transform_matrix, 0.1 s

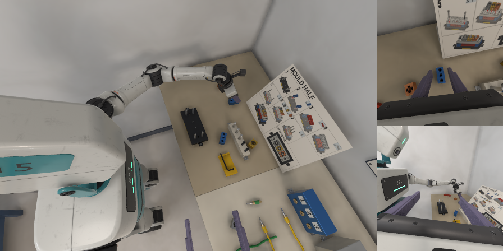R 365 -165 1208, 3 100 -7, 100 -4 -8, 128. L 671 372 945, 51 2 -86, 5 -100 0, 50. Base. Camera 300 -126 1780, 9 41 -91, 98 -19 1
right matrix: 0.084 0.996 0.035 0.365 0.067 -0.041 0.997 -0.165 0.994 -0.081 -0.070 1.208; gripper: 0.128
left matrix: 0.859 0.047 0.510 0.671 0.043 -0.999 0.020 0.372 0.511 0.004 -0.860 0.945; gripper: 0.050
base: 0.000 0.000 0.000

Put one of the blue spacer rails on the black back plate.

left matrix: 0.857 0.052 0.513 0.670 0.045 -0.999 0.025 0.372 0.513 0.001 -0.858 0.939
